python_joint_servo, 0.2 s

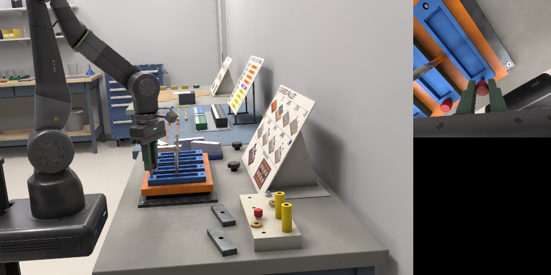R joints -20 11 123 0 47 49, 325 25 100, 0 0 -100, -50 -87 0, 19. Torso joints 455. Base. Camera 449 -1183 454, 3 97 -23, 100 -4 -6
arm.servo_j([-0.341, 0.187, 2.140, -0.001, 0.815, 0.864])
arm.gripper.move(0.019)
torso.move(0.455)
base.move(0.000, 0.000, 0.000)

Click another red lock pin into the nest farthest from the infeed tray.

arm.servo_j([-0.342, 0.222, 2.157, -0.001, 0.761, 0.865])
arm.gripper.move(0.009)
